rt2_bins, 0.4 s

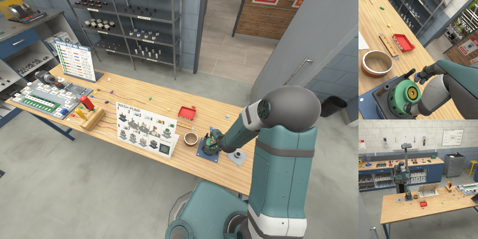R 414 247 142, 0 0 -100, 84 55 0, 55, tips 15 12 124, 24 78 125, 6 85 125. Base. Head 35 56. Camera -2 214 915, 46 32 -83, 57 -82 0

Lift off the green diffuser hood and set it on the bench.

0 128 128 121 128 128 128 145 128 130 128 128 123 128 128 123 128 128 128 128 128 128
